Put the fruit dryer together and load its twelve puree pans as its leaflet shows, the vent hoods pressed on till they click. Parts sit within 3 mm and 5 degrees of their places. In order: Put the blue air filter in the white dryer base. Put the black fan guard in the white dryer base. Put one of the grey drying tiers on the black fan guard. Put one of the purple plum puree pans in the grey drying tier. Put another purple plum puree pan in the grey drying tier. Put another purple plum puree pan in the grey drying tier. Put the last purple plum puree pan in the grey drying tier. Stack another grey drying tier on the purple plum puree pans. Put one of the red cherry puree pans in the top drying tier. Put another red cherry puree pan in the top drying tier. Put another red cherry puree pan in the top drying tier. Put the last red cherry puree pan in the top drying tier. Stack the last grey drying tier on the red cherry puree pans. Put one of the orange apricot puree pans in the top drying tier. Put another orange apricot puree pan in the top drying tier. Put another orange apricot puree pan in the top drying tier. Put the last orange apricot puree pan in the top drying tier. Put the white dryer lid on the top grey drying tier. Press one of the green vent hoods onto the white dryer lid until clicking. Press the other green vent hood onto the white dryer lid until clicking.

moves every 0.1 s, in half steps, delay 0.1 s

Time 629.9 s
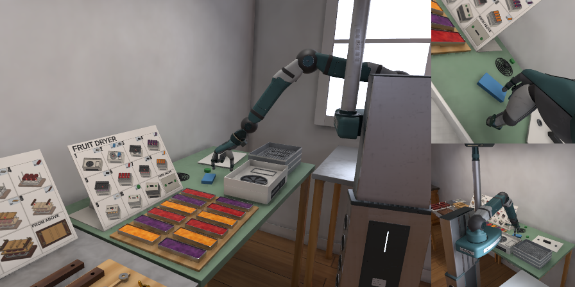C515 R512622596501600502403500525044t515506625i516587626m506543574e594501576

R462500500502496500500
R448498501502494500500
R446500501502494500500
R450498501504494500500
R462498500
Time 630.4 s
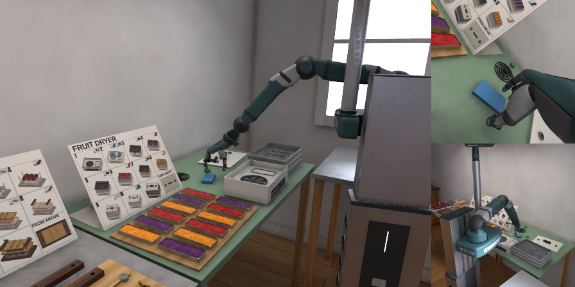C515 R503622596501600503402500521044t515506625i516587626m506543574e592508576

R476498500502498500500
R488500499
hold
hold
hold
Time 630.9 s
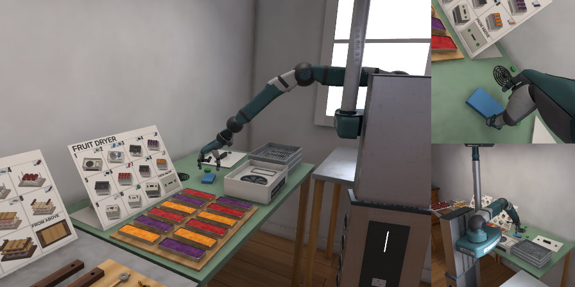C515 R497622596501600505402500519044t515506625i516587626m506543574e591513575

hold
R502500500500500500500
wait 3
R496510500
R494522499500498500500
R496536498
R498540500
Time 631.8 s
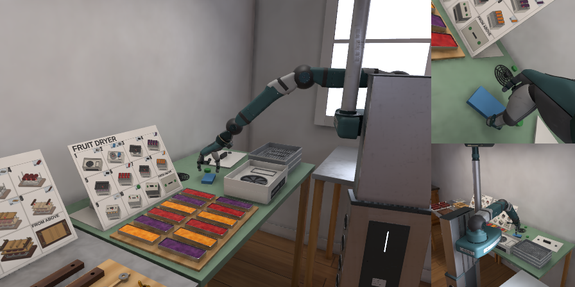C515 R496625596501600505402500519044t515506625i516587626m506543574e591516575

R500540500
R500532500
R500524500
R500514500
R502508500
